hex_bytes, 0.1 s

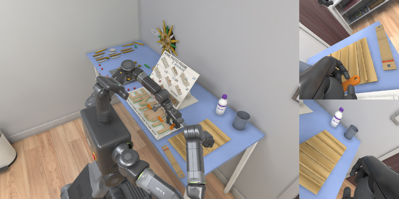R 265 862 620, -1 100 0, 82 0 57, 16, tips 17 25 106, 17 69 107, 6 44 74, -10 40 66, -22 40 59. L 152 977 854, 1 100 0, -78 0 62, 7, tips 18 -31 107, 18 -61 109, 6 -45 62, -10 -42 56, -22 -42 51. Base. Camera 1068, 0 66 75, 100 0 0

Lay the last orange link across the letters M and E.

7FC7FF801800800800D5380080080080080080080080080080080080080080080078090A8037FC80471FFFF800800800800800800800800800800800800800800800800800800
